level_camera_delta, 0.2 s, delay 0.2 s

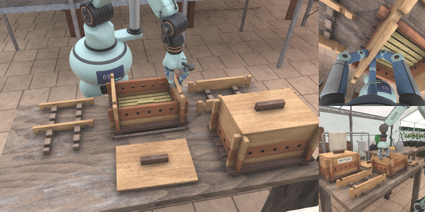R 61 622 895, 4 100 1, -98 4 -18, 14, tips 0 -18 146, 11 8 144, -11 9 144. Base. Camera 775, 0 64 77, 100 1 0

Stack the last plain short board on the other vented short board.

R500509500500500500486t500506497i498496499m502497499
